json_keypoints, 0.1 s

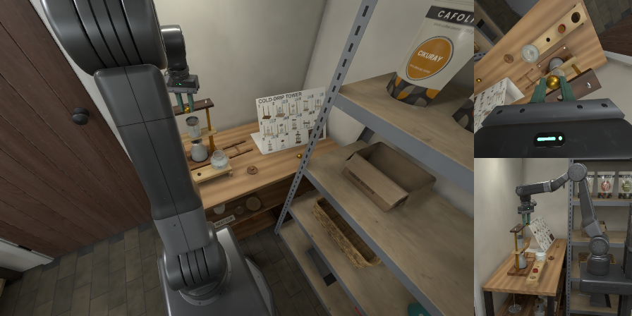R 539 -128 1078, 0 0 -100, 51 86 0, 27. Base. Camera -97 -35 1458, 62 -29 -73, -43 -90 0
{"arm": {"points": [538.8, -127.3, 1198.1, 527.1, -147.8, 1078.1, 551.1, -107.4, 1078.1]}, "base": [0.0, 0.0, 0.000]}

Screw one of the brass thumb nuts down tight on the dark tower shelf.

{"arm": {"points": [572.1, -94.4, 1215.5, 568.8, -104.0, 1095.6, 576.0, -85.4, 1095.5]}, "base": [0.0, 0.2, 0.000]}
